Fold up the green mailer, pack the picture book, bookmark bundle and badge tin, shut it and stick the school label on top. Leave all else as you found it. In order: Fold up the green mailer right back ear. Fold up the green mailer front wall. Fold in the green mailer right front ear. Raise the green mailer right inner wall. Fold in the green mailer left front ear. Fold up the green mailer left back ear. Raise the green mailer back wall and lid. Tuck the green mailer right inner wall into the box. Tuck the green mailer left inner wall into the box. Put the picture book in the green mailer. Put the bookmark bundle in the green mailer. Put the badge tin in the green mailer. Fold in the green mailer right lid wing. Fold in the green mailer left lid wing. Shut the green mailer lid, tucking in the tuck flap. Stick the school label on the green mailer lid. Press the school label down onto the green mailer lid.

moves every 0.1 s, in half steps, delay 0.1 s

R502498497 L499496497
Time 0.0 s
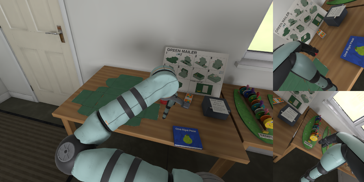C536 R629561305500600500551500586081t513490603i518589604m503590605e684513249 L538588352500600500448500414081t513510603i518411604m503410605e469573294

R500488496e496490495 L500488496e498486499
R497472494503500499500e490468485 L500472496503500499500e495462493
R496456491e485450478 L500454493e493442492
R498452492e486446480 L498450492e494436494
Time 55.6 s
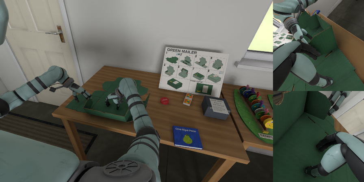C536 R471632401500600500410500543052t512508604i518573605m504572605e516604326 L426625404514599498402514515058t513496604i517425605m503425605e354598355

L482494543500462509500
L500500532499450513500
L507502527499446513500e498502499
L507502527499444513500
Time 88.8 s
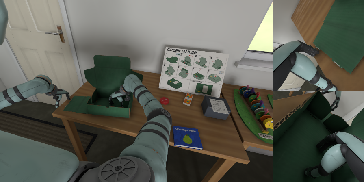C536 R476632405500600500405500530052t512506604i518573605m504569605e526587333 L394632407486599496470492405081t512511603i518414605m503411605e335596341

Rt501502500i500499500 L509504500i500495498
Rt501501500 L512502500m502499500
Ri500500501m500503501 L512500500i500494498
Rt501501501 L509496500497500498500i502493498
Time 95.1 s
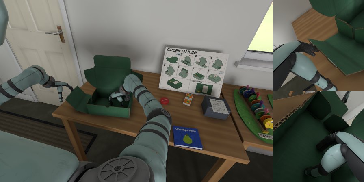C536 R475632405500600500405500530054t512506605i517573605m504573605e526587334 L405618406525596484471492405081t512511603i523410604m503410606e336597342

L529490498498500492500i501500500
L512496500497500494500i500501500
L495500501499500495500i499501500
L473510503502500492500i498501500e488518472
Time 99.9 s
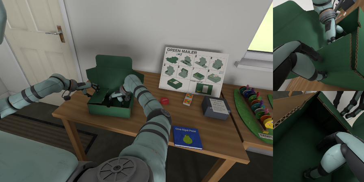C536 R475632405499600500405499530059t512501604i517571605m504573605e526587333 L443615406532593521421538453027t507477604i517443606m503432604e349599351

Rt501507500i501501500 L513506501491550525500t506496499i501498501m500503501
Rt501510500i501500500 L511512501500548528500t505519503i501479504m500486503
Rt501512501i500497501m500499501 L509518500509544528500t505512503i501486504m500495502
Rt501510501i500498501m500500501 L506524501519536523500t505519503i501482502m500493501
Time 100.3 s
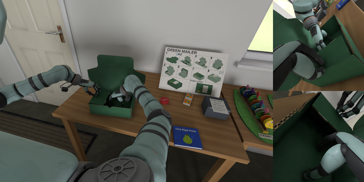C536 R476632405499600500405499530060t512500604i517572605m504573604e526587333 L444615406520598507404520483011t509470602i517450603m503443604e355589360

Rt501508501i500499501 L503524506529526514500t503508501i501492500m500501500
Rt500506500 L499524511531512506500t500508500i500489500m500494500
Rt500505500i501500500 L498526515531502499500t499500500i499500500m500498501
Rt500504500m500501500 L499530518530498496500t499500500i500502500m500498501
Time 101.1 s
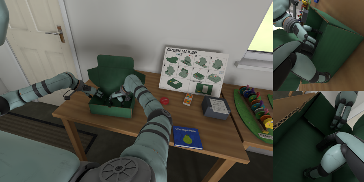C536 R476632405499600500405499530058t513503604i517573605m504573604e526587333 L444625411515589542401514506040t513484605i518431605m503433605e355597356

Rt500503501 L497518510514498496500t500495499i500505499m500504499
L496512507508498498500t500495499i500506499m500504500
L495506504504498498500t500495499i500506499m500505500
L496504502502498501500t500494499i500507500m500505500
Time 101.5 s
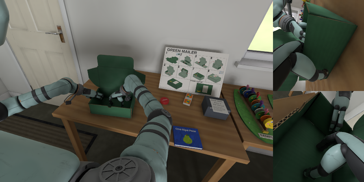C536 R476632405500600500405500530058t513503604i517573605m504573604e526587333 L444628413517584552402517506028t513475603i518435605m503435605e354602352

Rt500502500 L494506503500500507500t501495499i500508499m500506499
L494506503500500512500t501495499
L494508503498498515500t500496499i499509499m500507499
L491508504500498516500t500495499i499510499m501508499
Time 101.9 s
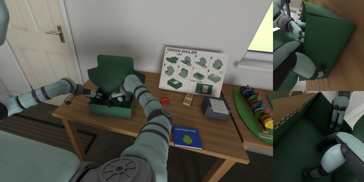C536 R476632405500600500405500530058t513503604i517573605m504574604e526587333 L443628413515584553401513506022t514470602i518435605m503436605e354601353

L488510505500500516500t500495499i500511499
L488510505499500513500t501495498i500513498m501509498
L488510505500498509500t501495498
Lt501494498i500515498
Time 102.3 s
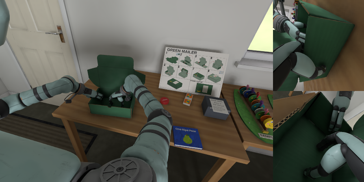C536 R476632405500600500405500530058t513504604i517574605m504574604e525587333 L443627413507584553400504507020t514467602i517434605m503435605e356599355

L488512505t501494497i500516497m501510498
Lt501493497m501511498
Lt501492497i500517497
Lt501491496i500518496
Lm501512497
Lt501490495i500519496
Lt501489495i500520496m501513497
Lt501488494
L491508504498500496500t502487494i501521496
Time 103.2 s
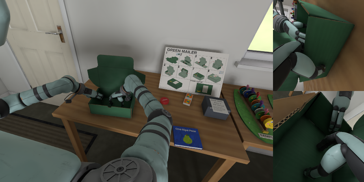C536 R476632405500600500405500530058t513504604i517574605m504574604e525587334 L443627413507584553400504506018t514465601i516434605m503435605e356599355

L495504501497500489500i501522495m501514496
L499502502498498487500t502485493
L500500500500498488500t502484492i499522495
L500498500500500493500t502482490
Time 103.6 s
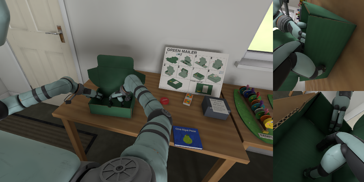C536 R476632405499600500405499530058t513503604i517573605m504573604e526587333 L443627413514584552401512506017t514466601i518436605m504437605e355600354

Lt503481489i499521494
Lt503477487i500522493m500514496
L500498500
Lt503477487m500512497
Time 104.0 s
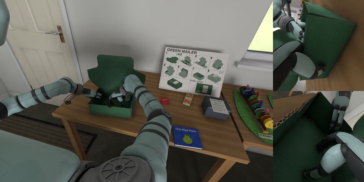C536 R475632405499600500405499530058t513502604i517572605m504573604e526587333 L443627413515584552401514506010t514465601i518443604m503442604e354601353

Lt503476487
Li499513496m500509498
Lt503476487
L505498499501500503500t504476486i499514495m501510497
L504498500501500510500t504475485i499515494
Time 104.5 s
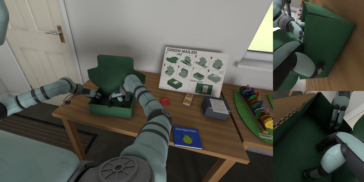C536 R475632405499600500405499530058t513502604i517572605m504573604e526587333 L443627413515584552401514506004t514463601i517448604m503445605e354601353

L506500501501500514500
L506500501500500516500
L506500501500500516500
L506502501501498514500
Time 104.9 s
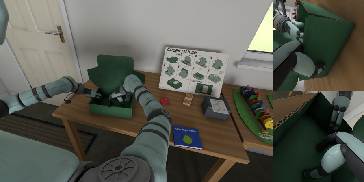C536 R475632405499600500405499530058t513502604i517572605m504573604e526587333 L443627413508584553400505507004t514463601i516447604m504446605e356599355

L506502501500498512500
L503502502500500507500
hold
L503502502
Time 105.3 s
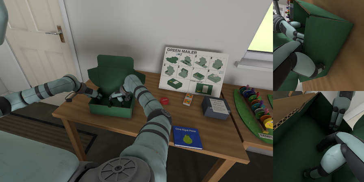C536 R475632405499600500405499530058t513502604i517572605m504573604e526587333 L443627413501584554400497507004t514463601i516447604m504446605e357597357

hold
hold
L503500502500500493500
L502500501499500486500
L502500501497500485500
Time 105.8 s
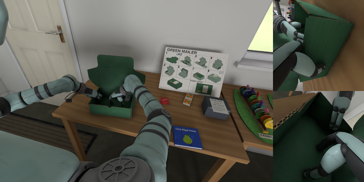C536 R475632405499600500405499530058t513502604i517572605m504573604e526587333 L443627413504584554400501507004t514463601i516448604m504446605e357597357

L502498501499500486500
L503498502499498490500
hold
L504498500
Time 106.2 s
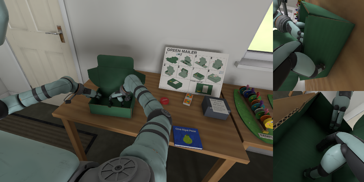C536 R475632405499600500405499530058t513502604i517572605m504573604e526587333 L443627413511584553401509506004t514463601i516448604m504446605e355599354

L504498500500500500500
Lt504474483i501514495
hold
L504500500
L504506500499500502500
L504514500500498504500
L504522500499498506500
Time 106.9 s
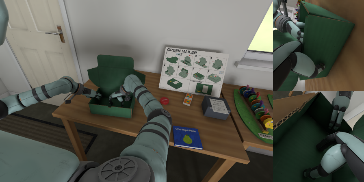C536 R475632405499600500405499530058t513502604i517572605m504573604e526587333 L443628413510584553401508507004t514463601i518447604m504446605e355599354

L504528500
L505530503t504478487i499518492m500512495
L505530503498500503500
L504532505
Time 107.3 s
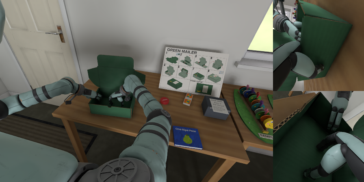C536 R475632405499600500405499531058t512502604i517572605m504573604e525587333 L443629413509584553400507506003t511463601i519448604m504446605e356600354

L502532504t505482491i498512495m500507497
L501532503t502493497i499503499m500502499
L500534504t501500500i499499501m500499501
Lt501500500i500498501m500498501
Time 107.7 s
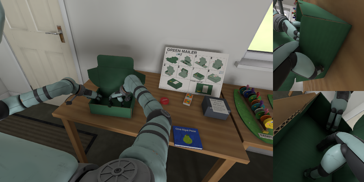C536 R475632405499600500405499531058t512503604i516573605m504574604e525587333 L443630413509585553400507505004t509465601i520450603m504447604e356600355

L500530504i500498500
L499530506t502498499i500498500m500498500
Li500499500m500499500
Li500501500m500501500
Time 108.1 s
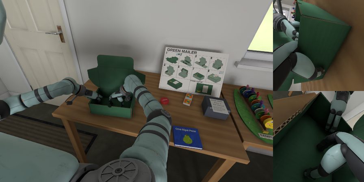C536 R476632405500600500405499531058t512503604i516573605m504574604e525587333 L444630412508586551400506505010t509469602i520447604m504445605e357600355

Li500503500
Lt503496498
Lt503495498
Lt503495498
Lt503494498
R503520499m500500501 L497526505t503496498i500498500m500498500
R503508499t501501501i501502501m500501501 L497518505504500500500
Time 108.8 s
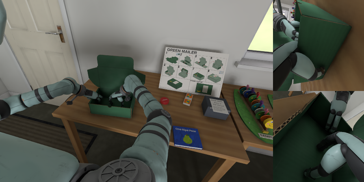C536 R476632405500600500405499531058t512503604i516573605m504574604e525587333 L444630412507586551400506505008t510469601i520450604m504447605e357600355

R502488501t501499501i501503501m500502501 L500508504503500499500t503496498
R502452501t500497500i501504500m500503500 L501496503503502499500t504504501i499495501m500497500e503508495
R501416498m500502500 L501482498501502498500t504506502e503500499
R505402491500502500500 L503458495494504499500t503512503i499492501m500494500
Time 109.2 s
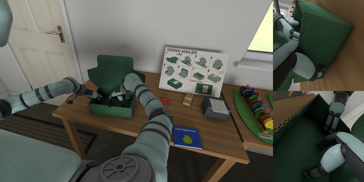C536 R476628405500600500405500530061t513503605i517576606m504576605e527585334 L444630413507586550400505505011t512469601i520447604m504444605e357600355

R513406485500506500500t500498500i500502500m500502500 L502434492486506501500t500509502i499497500m500498500
R538432473500516500500 L502428492477506503500t499510501i499493500m500494500
R560462463499526502500t500498500i500502500m500502500 L500434491470506504500t498504501i499498500m500499500
R576480456499532502500t500498500i500502500m500503500 L501442489468504503500t499507500i500494500m500495500
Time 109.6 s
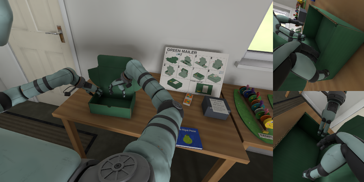C536 R480610402500600500407500536066t512500604i517579605m504578605e536577332 L444618412508591540400505508028t514480604i518440605m504440605e357591360

R582488453497536501500t500498500i500502500 L500450488468502503500t499505500
R583490451497536501500t500497500i500503500m500503500 L500470493480500502500t500504500
R582490450498536499500
R582492450498536499500t500497500i500502500m500503500 L499500497
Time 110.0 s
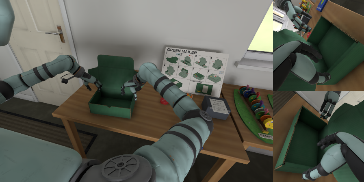C536 R500606391500600500422500562072t512497604i518582605m504582605e557574315 L444608410507598520400505508039t513487604i518435605m504435605e360582365

R583494451498536499500i500502500
R582498453498536499500t500497500i500502500m500503500
R581502452499536502500i500502500
R581508452499536502500i500502500m500502500
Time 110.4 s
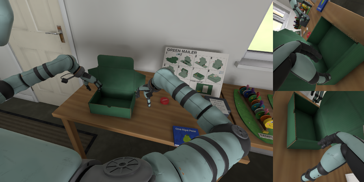C536 R516605382500600500439500580078t512494604i518584605m504584605e567570301 L444608410507598520400505508040t513487604i518435605m504435605e359582365

R581514452498536499500t501499500i500502500m500502500
R581520452498536499500
R581524452498536499500t500498500i500501500m500502500
R583528451498536499500
